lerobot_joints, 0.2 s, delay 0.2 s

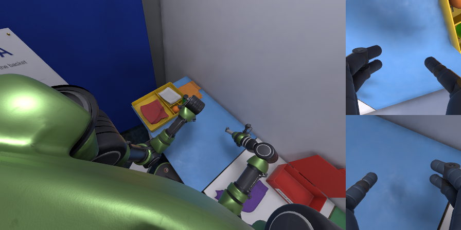R joints 15 -12 126 50 -88 65, 504 -219 153, 69 3 -73, 6 -100 2, 77, tips 0 -48 145, 12 47 147, -12 47 147. L joints -25 5 119 -27 -91 -136, 500 76 157, 6 -8 -99, 90 43 2, 62, tips 0 40 145, 12 -39 147, -12 -39 147. Torso joints 625. Base. Camera 93 27 834, 45 21 -87, 42 -91 0
{"right_j1.pos": 15.3, "right_j2.pos": -12.5, "right_j3.pos": 126.5, "right_j4.pos": 50.2, "right_j5.pos": -88.0, "right_j6.pos": 64.6, "right_grip.pos": 61, "right_thumb_x.pos": 0.0, "right_thumb_y.pos": -47.6, "right_thumb_z.pos": 145.1, "right_index_x.pos": 11.5, "right_index_y.pos": 46.8, "right_index_z.pos": 146.8, "right_middle_x.pos": -11.5, "right_middle_y.pos": 46.6, "right_middle_z.pos": 146.8, "left_j1.pos": -24.7, "left_j2.pos": 5.1, "left_j3.pos": 119.2, "left_j4.pos": -27.3, "left_j5.pos": -91.4, "left_j6.pos": -136.4, "left_grip.pos": 49, "left_thumb_x.pos": 0.0, "left_thumb_y.pos": 40.3, "left_thumb_z.pos": 145.5, "left_index_x.pos": 11.5, "left_index_y.pos": -39.0, "left_index_z.pos": 146.6, "left_middle_x.pos": -11.5, "left_middle_y.pos": -39.0, "left_middle_z.pos": 146.6, "t1.pos": 624.9, "forward.pos": 0.0, "left.pos": 0.0, "turn_left.pos": 0.0}

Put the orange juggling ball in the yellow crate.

{"done": true}
